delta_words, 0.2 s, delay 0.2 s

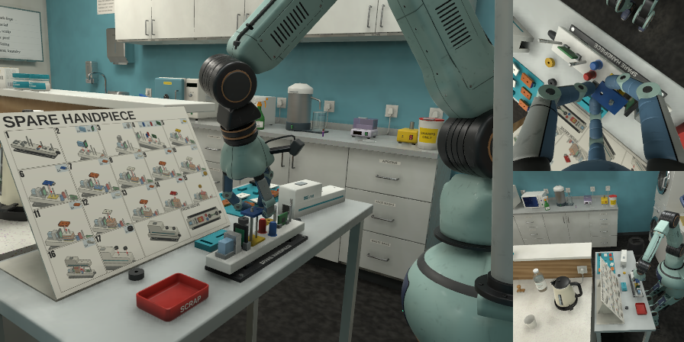R 13 230 729, 23 91 33, -49 41 -77, 21, tips 0 -14 143, 21 7 145, -20 5 145. Base. Camera 327, 1 22 98, 100 -4 0

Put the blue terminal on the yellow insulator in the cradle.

R down 8 tipaway 0 close 15t500502499i484497493m515498494
